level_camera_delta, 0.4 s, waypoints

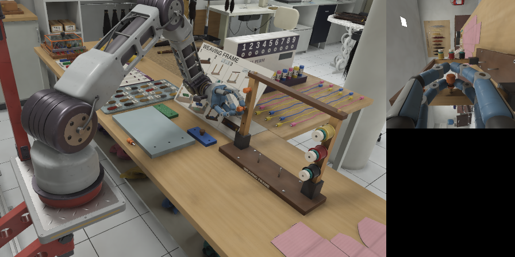R 183 462 937, 55 -1 -84, 1 100 -1, 0, tips 19 -7 146, 18 6 146, -18 13 147, -18 -13 147. Base. Camera 648, 4 51 86, 100 -8 0

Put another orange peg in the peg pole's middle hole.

R502500502500500500500t500502499i500497499m500493498r500507498 B500501500
